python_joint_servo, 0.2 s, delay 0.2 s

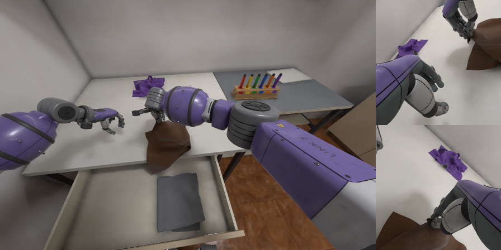R joints 95 -4 -89 61 41 -60 57, 592 149 870, 0 0 -100, 95 31 0, 0, tips 15 40 124, 21 51 126, 3 48 125, -13 47 122. L joints 52 61 -31 97 67 -55 -3, 527 328 882, 0 0 -100, -92 39 0, 30, tips 15 -24 124, 24 -69 126, 6 -70 126, -10 -40 66. Torso joints 445. Base. Head 0 49. Camera 158 0 1327, 66 0 -75, 0 -100 0
right.servo_j([1.664, -0.062, -1.552, 1.062, 0.722, -1.044, 1.003])
right.gripper.move(0.000)
right.move_thumb(0.015, 0.040, 0.124)
right.move_index(0.021, 0.051, 0.126)
right.move_middle(0.003, 0.048, 0.125)
right.move_ring(-0.013, 0.047, 0.122)
left.servo_j([0.900, 1.072, -0.542, 1.694, 1.161, -0.962, -0.050])
left.gripper.move(0.030)
left.move_thumb(0.015, -0.024, 0.124)
left.move_index(0.024, -0.069, 0.126)
left.move_middle(0.006, -0.070, 0.126)
left.move_ring(-0.010, -0.040, 0.066)
torso.move(0.445)
base.move(0.000, 0.000, 0.000)
head.move(0.002, 0.850)

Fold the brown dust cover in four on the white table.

right.servo_j([1.723, 0.087, -1.542, 1.210, 0.839, -1.018, 0.876])
right.move_thumb(0.022, 0.083, 0.096)
right.move_index(0.018, 0.024, 0.110)
right.move_middle(0.006, 0.035, 0.117)
left.servo_j([0.937, 0.995, -0.577, 1.728, 1.043, -1.008, 0.064])
left.move_thumb(0.015, -0.024, 0.125)
